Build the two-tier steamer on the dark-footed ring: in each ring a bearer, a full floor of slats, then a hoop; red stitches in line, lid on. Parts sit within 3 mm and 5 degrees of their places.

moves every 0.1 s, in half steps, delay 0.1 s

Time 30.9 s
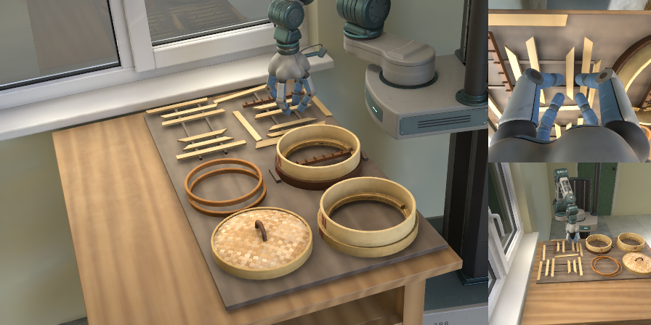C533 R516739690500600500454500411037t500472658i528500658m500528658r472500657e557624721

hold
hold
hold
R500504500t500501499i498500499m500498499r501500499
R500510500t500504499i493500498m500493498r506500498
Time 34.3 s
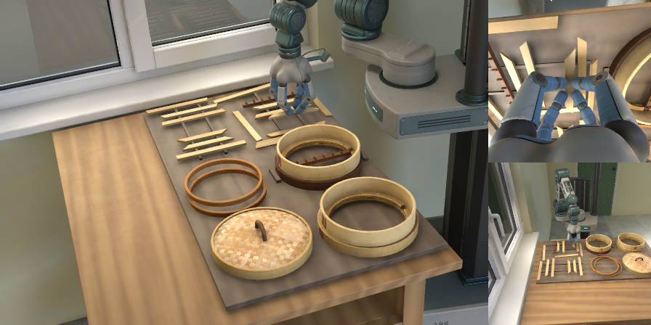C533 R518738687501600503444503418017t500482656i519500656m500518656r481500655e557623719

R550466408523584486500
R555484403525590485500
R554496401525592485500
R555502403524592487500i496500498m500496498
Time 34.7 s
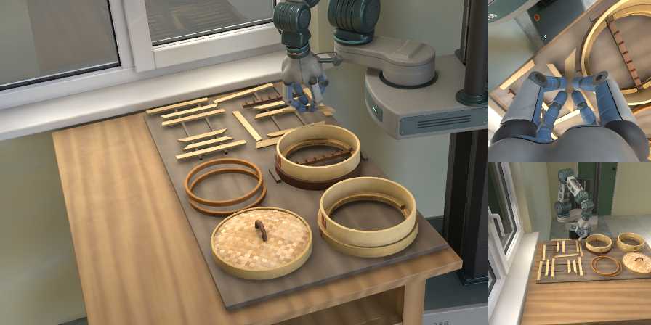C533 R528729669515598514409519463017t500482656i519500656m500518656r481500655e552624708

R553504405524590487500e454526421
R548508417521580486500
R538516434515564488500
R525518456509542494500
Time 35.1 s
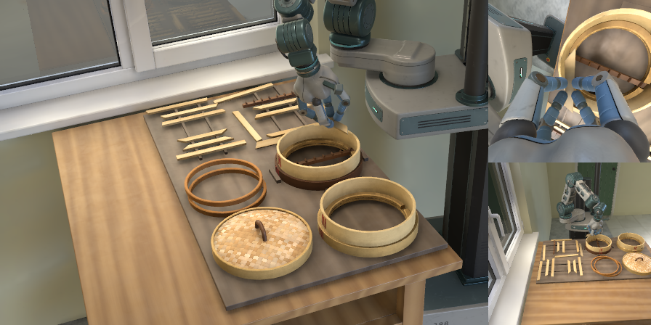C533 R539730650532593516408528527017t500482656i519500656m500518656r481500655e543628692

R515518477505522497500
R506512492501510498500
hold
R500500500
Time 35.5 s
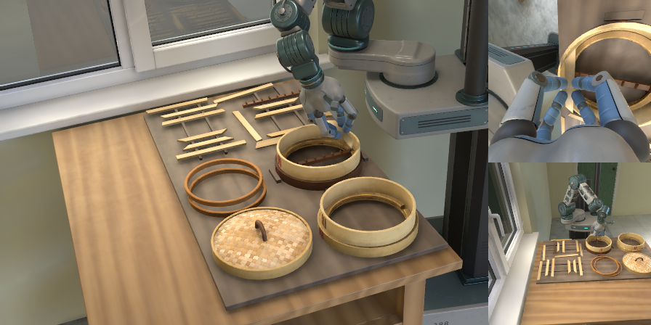C533 R543733643538591513416528547017t500482656i519500656m500518656r481500655e540630686

hold
hold
hold
R500502500
R500506500
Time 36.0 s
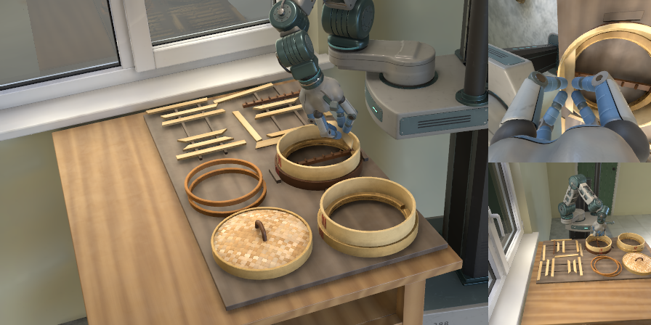C533 R543733643539591512417529547017t500482656i519500656m500518656r481500655e540630686

R500516500
R502526501
R505534503
R509538504498502501500
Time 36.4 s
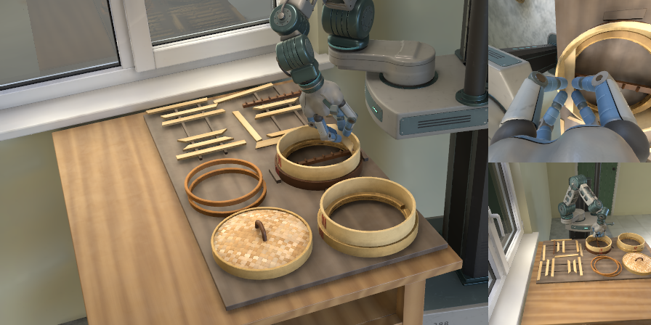C533 R543736643539591513417529547017t500482656i519500656m500518656r481500655e539631684

R509536502
R505532503
R500520500500500500500
R500510500
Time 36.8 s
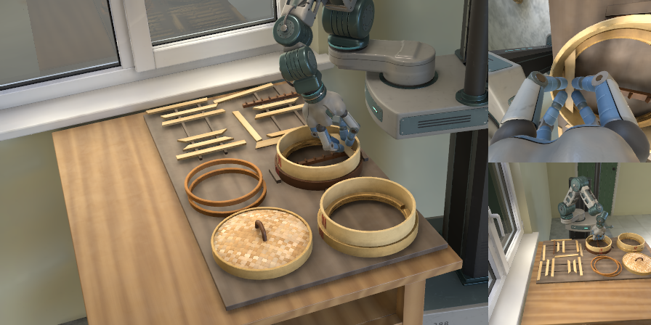C533 R545744644539591512417529547017t500482656i519500656m500518656r481500655e538633681

hold
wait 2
Rt500501499i497500498m500497498r503500498
Rt500497500i502500500m500502500r498500500
Rt500492502i507500502m500508502r493500502
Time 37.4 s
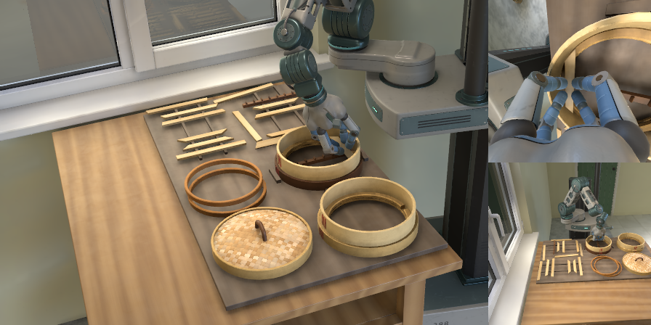C533 R545745644539591512417529547017t500482656i519500656m500518656r481500655e538634681

Rt500491502i509500502m500510502r491500502
hold
hold
Rt500499500
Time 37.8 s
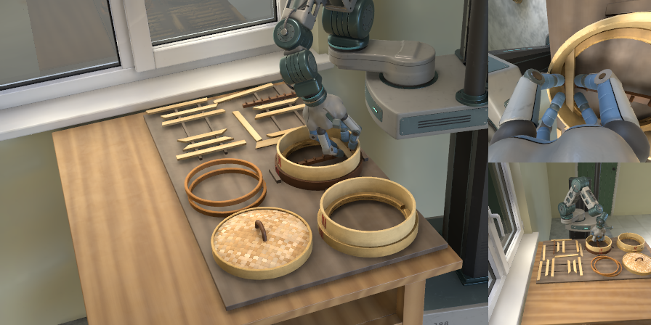C533 R545745644539591512417529547034t500473657i526500657m500527657r474500657e538634681

hold
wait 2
R496490501
R490478501500498500500
R470456504498488501500
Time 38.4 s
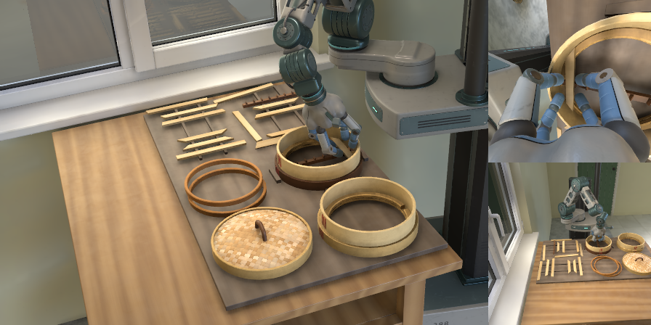C533 R544744644539591512417529547037t500472657i528500657m500528657r472500657e538634681

R446442508495478503500
R416446520489462505500
R391462533486446508500
R375482542484436509500
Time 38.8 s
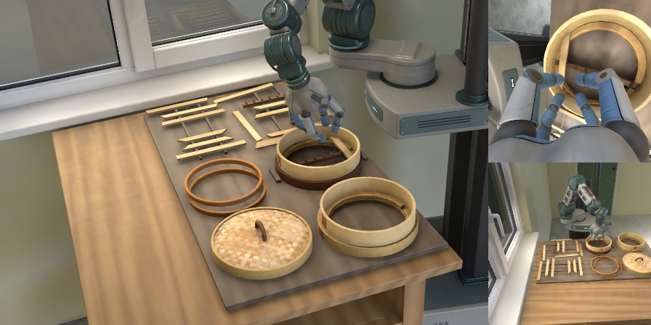C533 R530733647533593514408529527037t500472657i528500657m500528657r472500657e538631687

R371494545484432510500
R369500545482430511500
R367500546482430511500e480522524
R368502548483430513500
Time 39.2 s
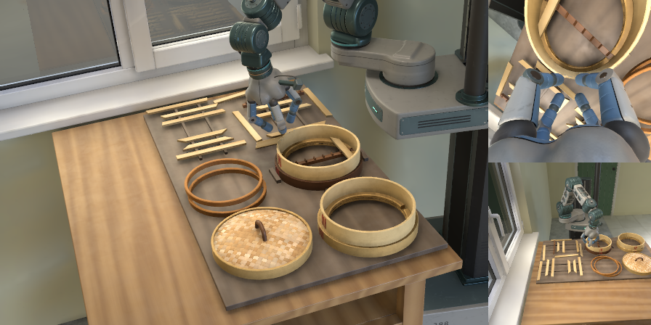C533 R503732656520597514406523476037t500472657i528500657m500528657r472500657e534633692

R368502548483428513500
R367502546483428513500
R371506545483432513500
R387520543484442510500
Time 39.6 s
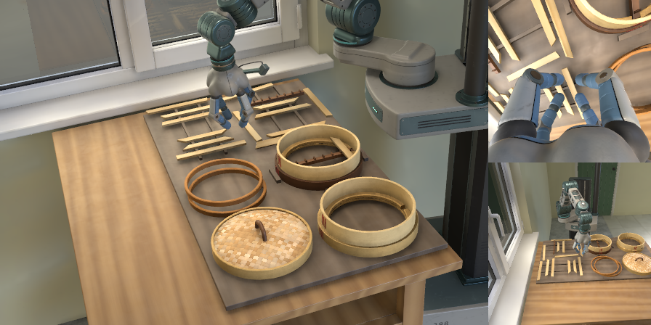C533 R475732666507599508429510431037t500472657i528500657m500528657r472500657e527638697

R409534533486452510500
R441538520491468506500
R470530510495484505500
R488516503499494502500
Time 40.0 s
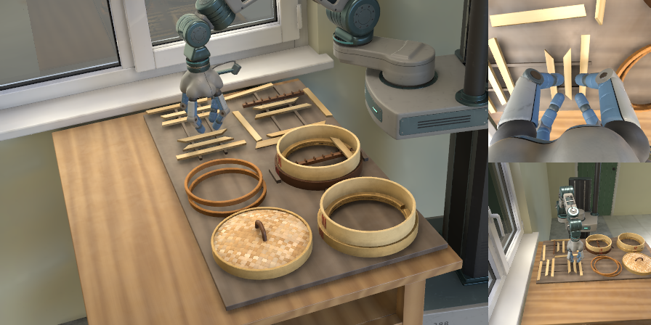C533 R458738672501600500452501412037t500472657i528500657m500528657r472500657e518644700

R496506501
hold
hold
hold
R500504500
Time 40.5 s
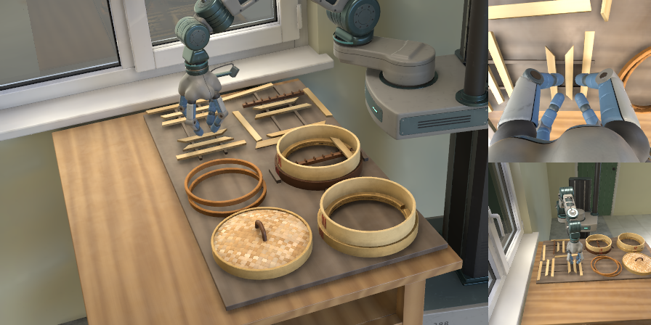C533 R457739672500600500453500412037t500472657i528500657m500528657r472500657e517645700

R501510502
R502524501
R502536501
R500544500
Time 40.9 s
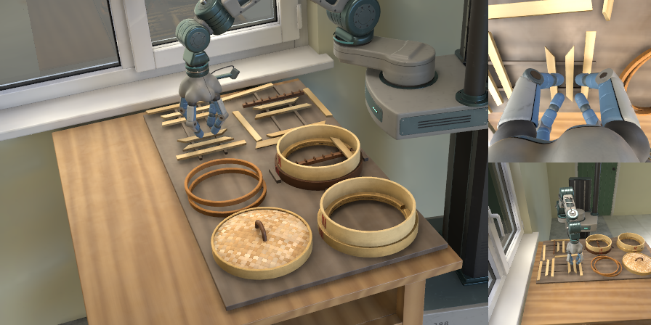C533 R457742673500600500453500412037t500472657i528500657m500528657r472500657e516646700

R501542502
R500528500
R500516500
hold
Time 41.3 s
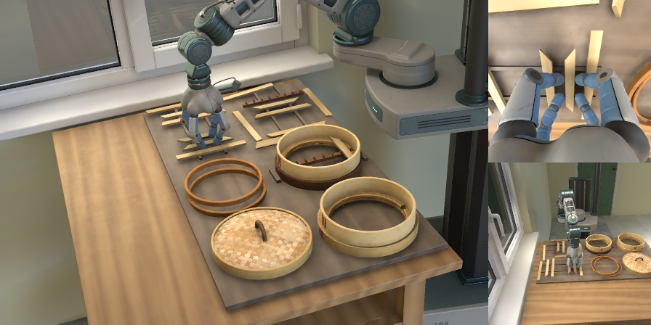C533 R457750673501600500453500412037t500472657i528500657m500528657r472500657e514649699

hold
hold
Rt500505500i495500500m500495500r504500500
R500500500
Rt500505500i495500500m500495500r504500500
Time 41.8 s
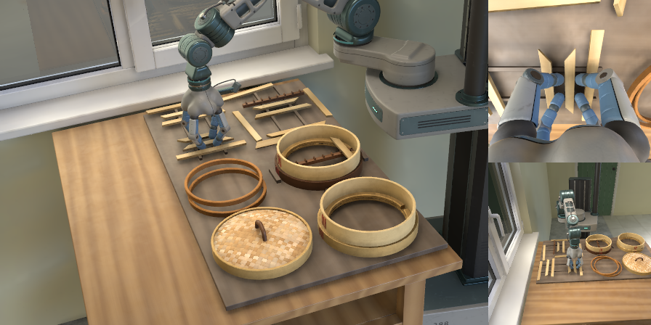C533 R457751673500600500453500412035t500473657i527500657m500527657r473500657e514650699

Ri495500500m500495500r504500500
Rt500499500i501500500m500499500r505500500
Rt500503499i496500499m500497499r503500499
Rt500506497i492500496m500493496r506500496
Rt500507497i489500495m500491496r508500496
Rt500505498i492500496m500493497r506500497
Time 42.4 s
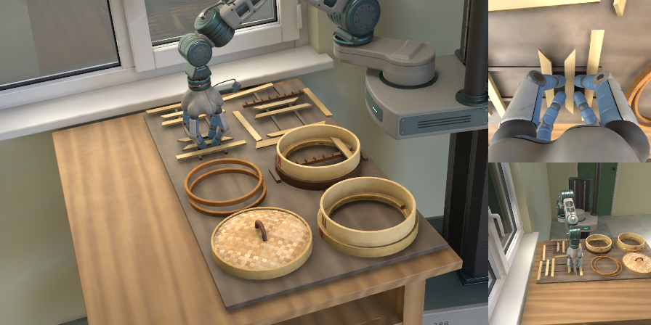C533 R457751673500600500453500412026t500478657i523500658m500523657r477500657e514649699

Ri495500498
Rt500502499i495500498m500496498r504500498
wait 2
R500498500
R504486499501498502500
R516462490501488504500
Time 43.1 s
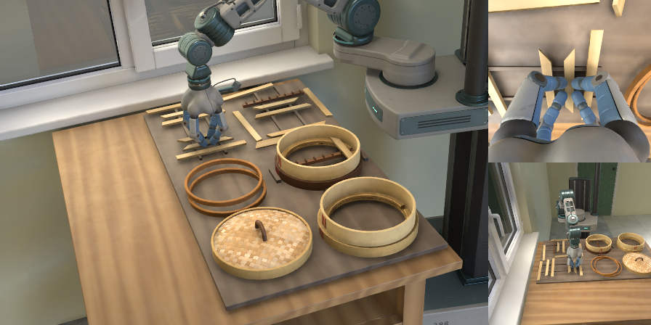C533 R457750673500600500453500412018t500481656i518500655m500518655r481500655e514649699

R534438479504474507500e548464502
R562424461507454512500
R587424446509436516500
R605438435511424520500
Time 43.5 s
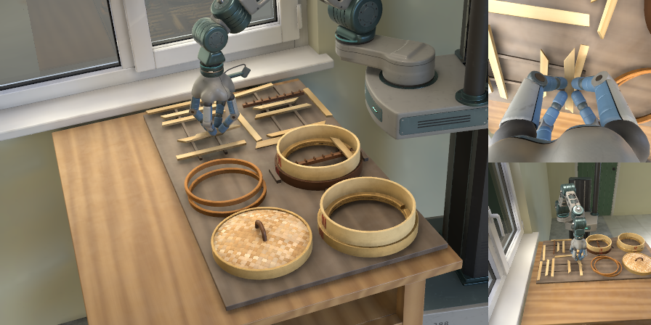C533 R467737667492600502477500403018t500481656i518500655m500518655r481500655e524642699

R614458430512418522500
R615480428514414521500
R615494428514414521500
R613502428512414522500
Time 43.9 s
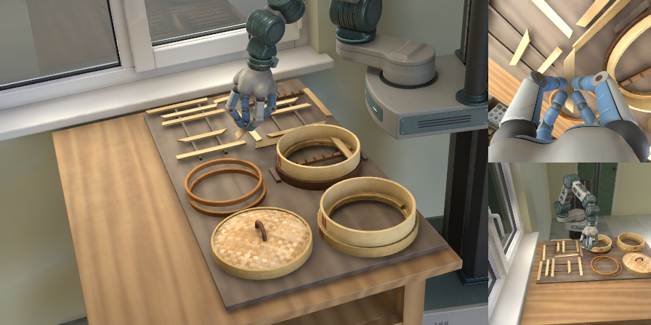C533 R490729652475597501536511407018t500481656i518500655m500518655r481500655e544631698

R610502433512418522500
R595508444511430518500
R574516453507444512500
R546518471504464507500
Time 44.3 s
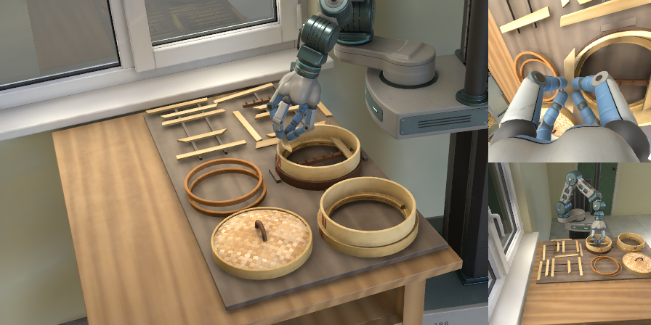C533 R511730638463592491577526442018t500481656i518500655m500518655r481500655e555627696

R523516486501482504500
R509510494501494502500e507508496
hold
hold
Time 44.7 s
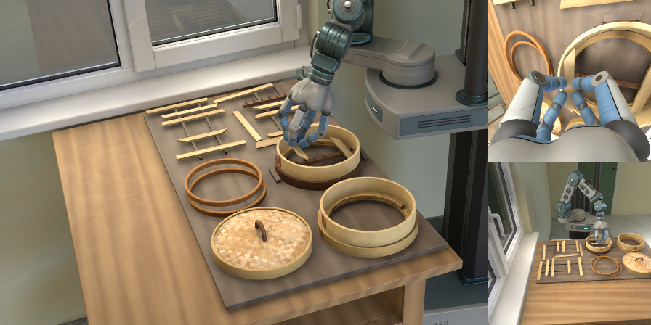C533 R516733635461591488583529452018t500481656i518500655m500518655r481500655e558628694

hold
R500500500
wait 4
R501500502
R502504501
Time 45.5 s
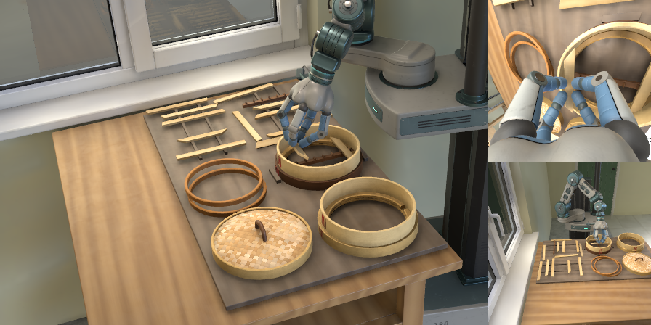C533 R516733635461591488583529452018t500481656i518500655m500518655r481500655e558628694

R502510501
R500520500
R498528499
R494534500
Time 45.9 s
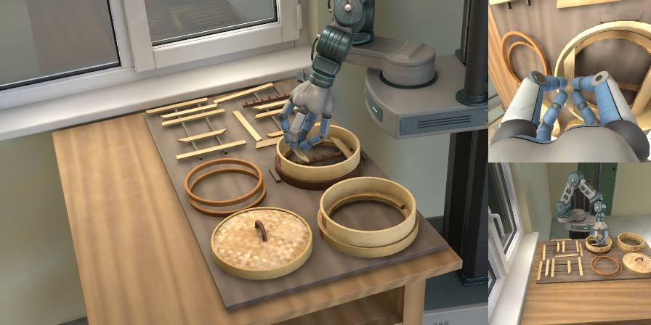C533 R516736635461591488583529452018t500481656i518500655m500518655r481500655e558629693

R491536498
R494534500
R496528499
R498518499
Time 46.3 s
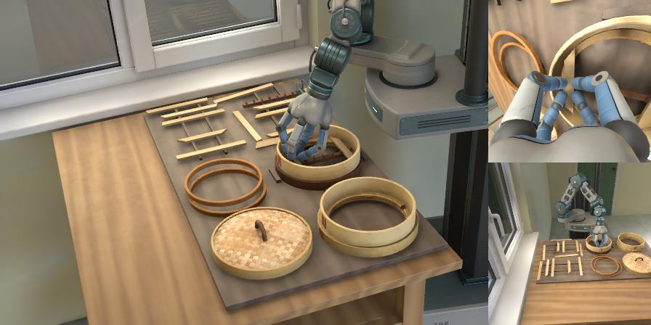C533 R514743635461591488583529452018t500481656i518500655m500518655r481500655e556631688

R500510500
hold
hold
hold
Ri496500498
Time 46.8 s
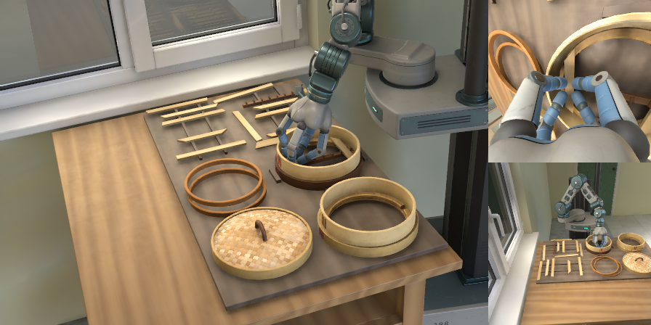C533 R514745634461591488583529452018t500481656i518500655m500518655r481500655e556632687

Rt500499500i499500499m500499499r501500499
Rt500495501i505500501m500505501r495500501
Rt500491502i510500502m500509502r491500502
Rm500509503
Rm500506502
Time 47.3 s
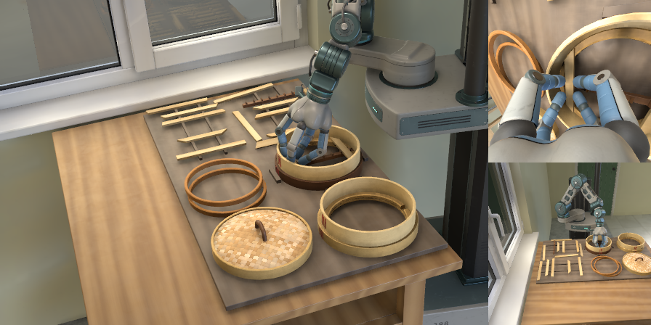C533 R514745635461591488583529452030t500475657i524500656m500523656r476500656e556632687

hold
hold
R502490501
R504478501
R511458503
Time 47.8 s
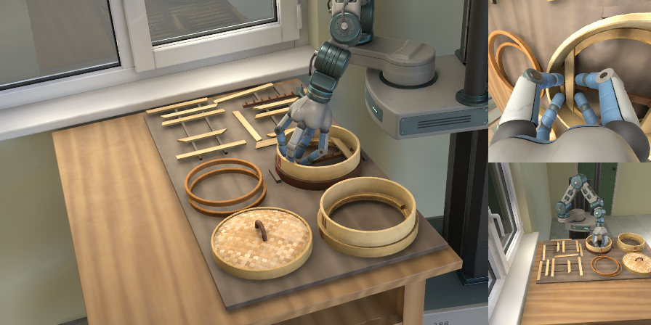C533 R515745635461591488583529452036t500472657i528500657m500527658r472500657e556632687

R514444505
R511450503
R507468502
R502486501
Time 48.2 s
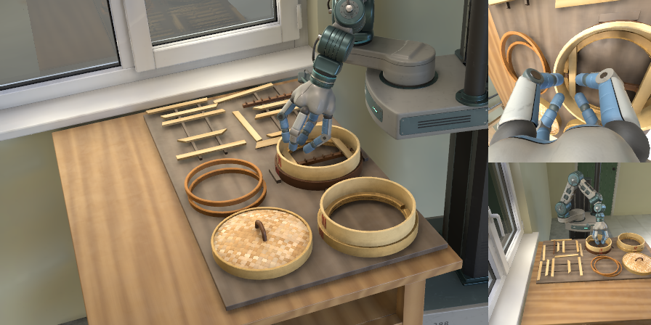C533 R517735635461591488583529452036t500472657i528500657m500527658r472500657e558628694

hold
R500500500
hold
Rt500494500i506500500m500507500r494500501
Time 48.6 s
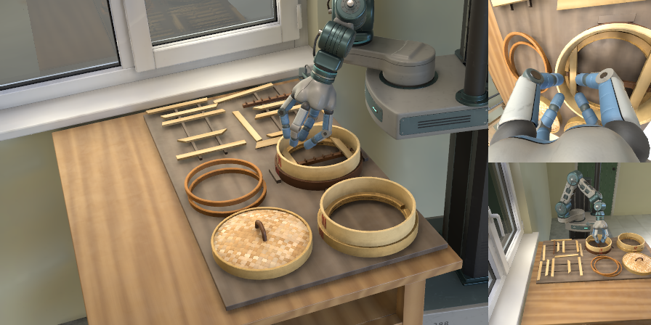C533 R517733635461591488583529452036t500472657i528500657m500527658r472500657e558627695

R499494504500504500500t500482500i518500500m500518500r482500501
R501486512498512499500t500474500i529500500m500529500r471500500
R504482532493528498500t500476500i526500500m500525500r474500500
R504482553491548496500t500485500
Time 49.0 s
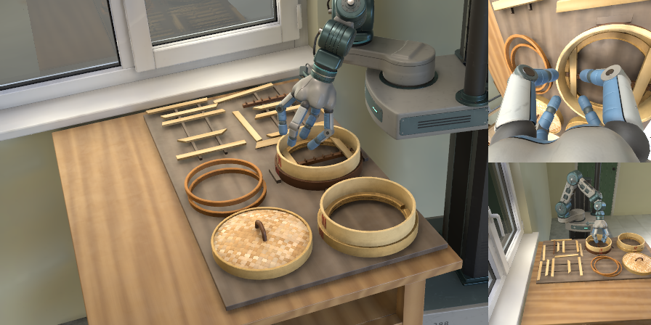C533 R517732636461591489581528448069t500455658i543500658m500543658r457500658e559627696

R506488575488568495500
R507496589485580492500
R509500597483586492500i501500500e509488547
R507500597483588492500e507488550
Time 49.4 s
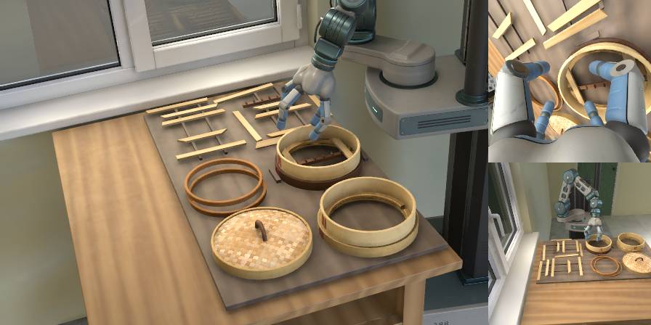C533 R519729651462592498550519416099t500441658i559500657m500558658r441500658e562625705

R507500597483590492500
R507504597483588492500
R507516589485580492500
R505534573488568493500
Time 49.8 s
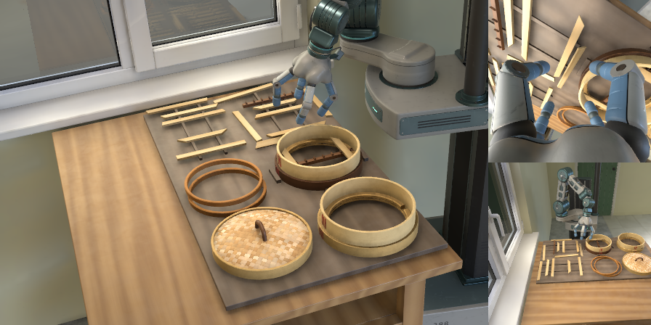C533 R521729672469595509489505401099t500441658i559500657m500559658r441500658e565623716

R503550549492546494500
R502556531495526497500
R501544512498512499500e494512477
R501526504
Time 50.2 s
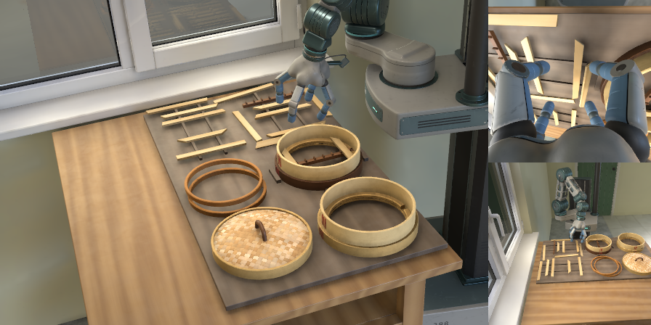C533 R522739684477596512454500411099t500441658i559500657m500559658r441500658e564624717

R500510500
hold
R500500500
hold
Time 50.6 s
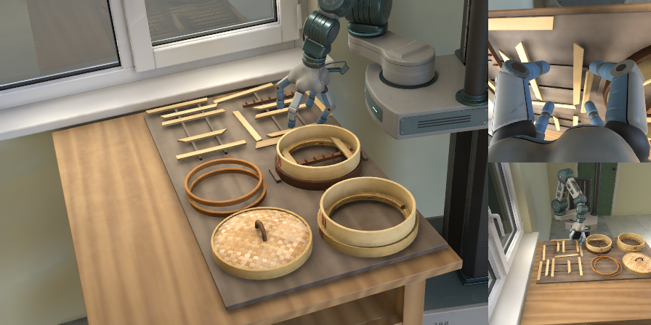C533 R522742685477597512452500412099t500441658i559500657m500559658r441500658e564625714

hold
hold
R500506500
R500512500
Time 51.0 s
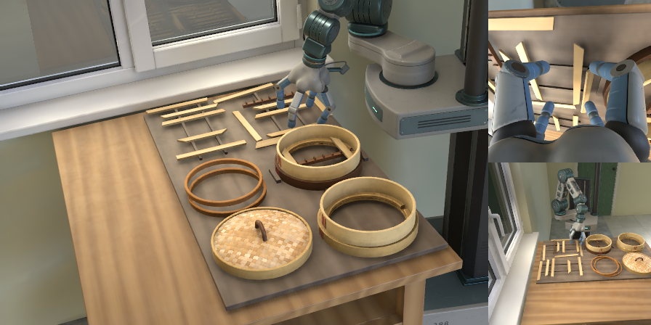C533 R522742685477597512453500412099t500441658i559500657m500559658r441500658e564625715

R500522500
R500526500
R500524500
R498516499
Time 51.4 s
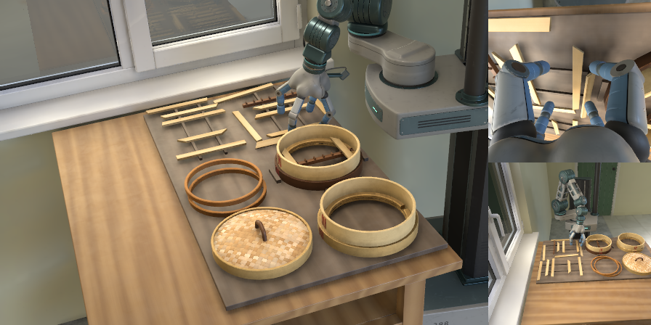C533 R522747685477597512453500412099t500441658i559500657m500559658r441500658e562626711

R495508497
R491502496
R482500494
R475500492
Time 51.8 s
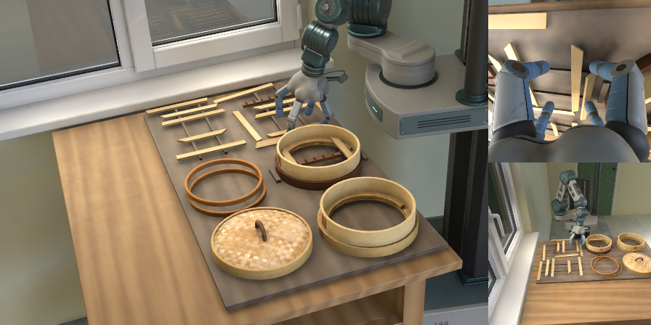C533 R521749684477597512453500412099t500441658i559500657m500559658r441500658e561627709

R471500491
R471498491
R469498492
R468500490
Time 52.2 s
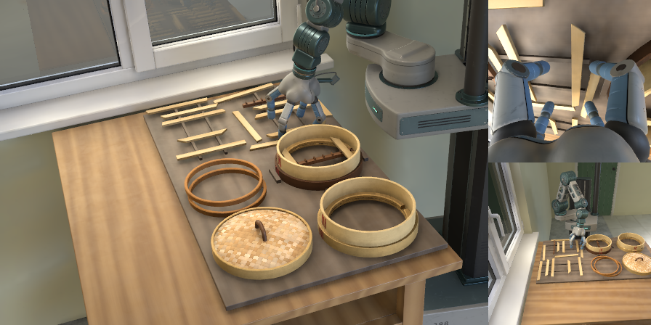C533 R515749682477597512453500412099t500441658i559500657m500559658r441500658e557628708

R468500490
R471500491
R475500492
R480500493
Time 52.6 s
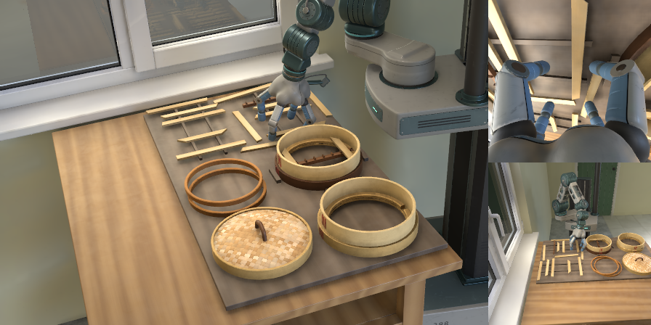C533 R508749680477597512453500412099t500441658i559500657m500559658r441500658e553630706

R486500495
R494498500
R498492501
R502484499
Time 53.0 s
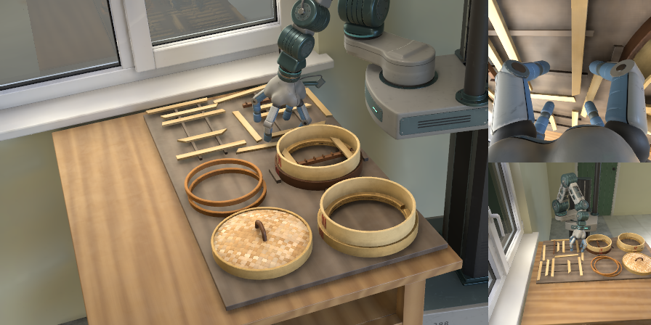C533 R506748680477597512453500412099t500441658i559500657m500559658r441500658e552630705

R502470501
R504460501
R502466501
R502480501
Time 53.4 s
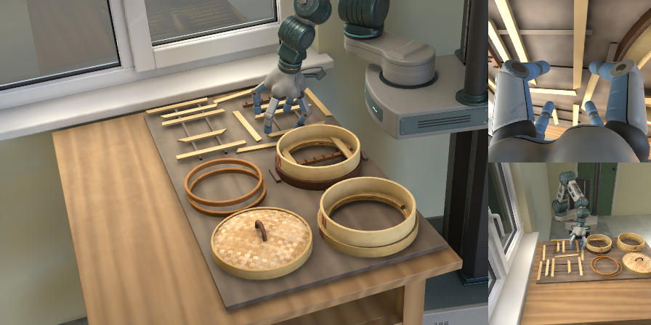C533 R506742680477597512453500412099t500441658i559500657m500559658r441500658e554628708

R500490500
hold
hold
hold
Rt500512500i488500500m500488500r512500500
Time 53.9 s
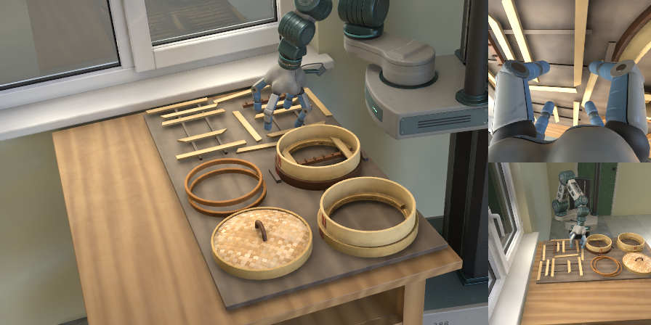C533 R506740680477597512453500412099t500441658i559500657m500559658r441500658e556627710

hold
Rt500512500i488500500m500488500r512500500
Rt500513500i488500500m500487500r513500500
Rt500513500i488500500m500487500r513500500
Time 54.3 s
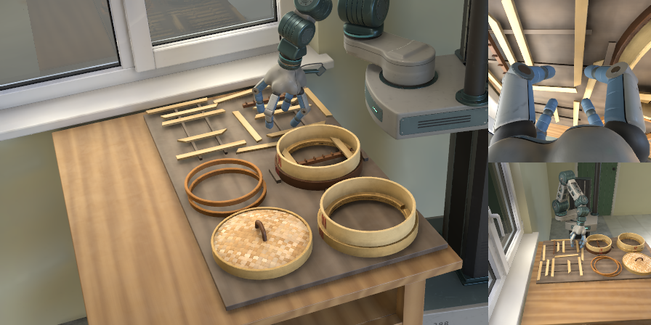C533 R506740680477597512453500412074t500454658i547500658m500547658r453500658e556627710

Rt500513500i488500500m500487500r513500500
Ri488500500m500488500r513500500
Rt500506500i495500500m500494500r506500500
Rt500504500i494500500m500495500r506500500
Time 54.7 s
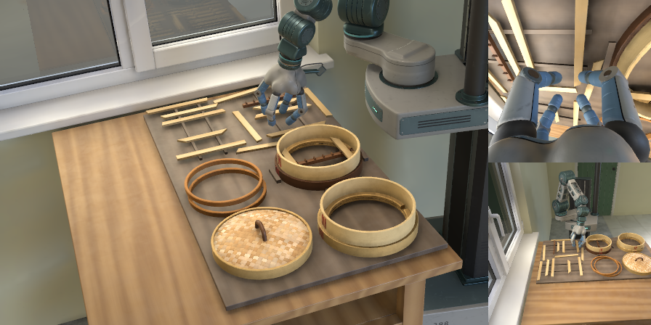C533 R506740680477597512453500412044t500468658i533500658m500531658r468500658e556627710

Rt500504499i496500499m500495499r505500499
Rt500507497i489500496m500489496r511500496
Rt500501500i498500500m500499500r501500500
hold
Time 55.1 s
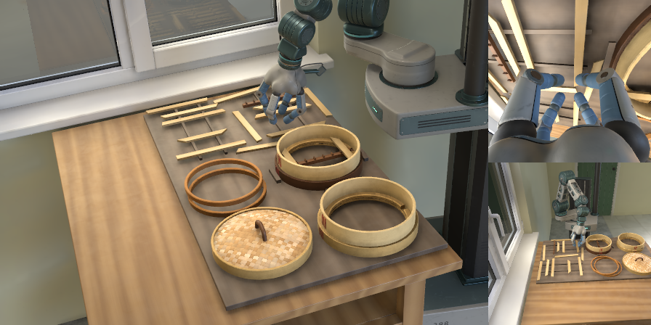C533 R506740680477597512453500412030t500475656i526500656m500524656r476500656e556627710

Rt500497501
hold
R497500495499502496500
R491500484495504491500m500501500r499500500
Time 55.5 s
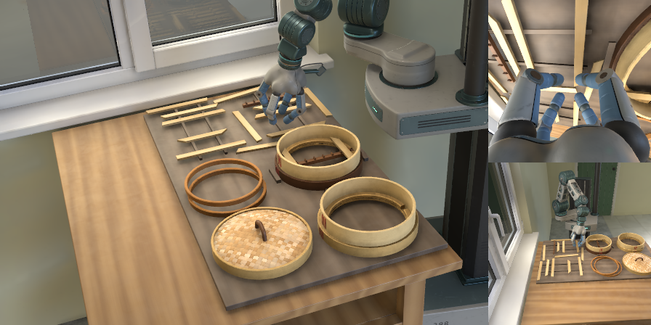C533 R506740680477597512453500412036t500472657i528500657m500527658r473500658e556627710

R482502463489508482500
R472504443482512472500
R470506442482512472500
R477506461489508480500
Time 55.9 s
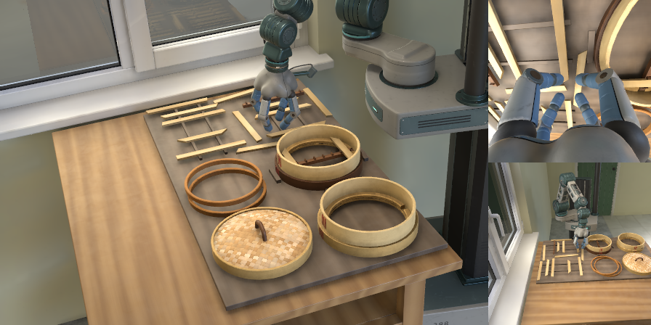C533 R502740671493600504446500416037t500472657i528500657m500528658r472500658e549629707

R490504480493504489500
hold
hold
hold
